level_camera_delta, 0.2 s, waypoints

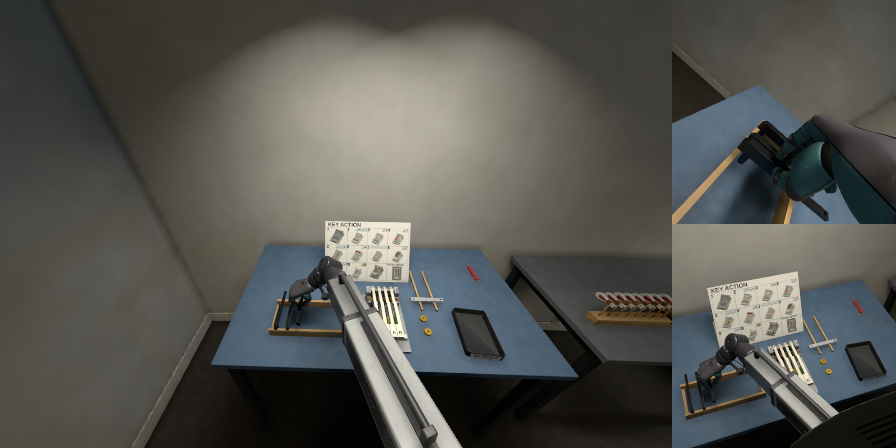R -143 766 560, -6 100 1, -100 -6 -4, 7, tips 15 38 121, 23 61 122, 7 60 123, -7 28 66, -18 29 63. Base. Camera 872, 0 56 83, 100 0 0

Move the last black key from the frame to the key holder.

R501513500500500500493t501510496i500496499m500495498r500500500l501500501 B500500500
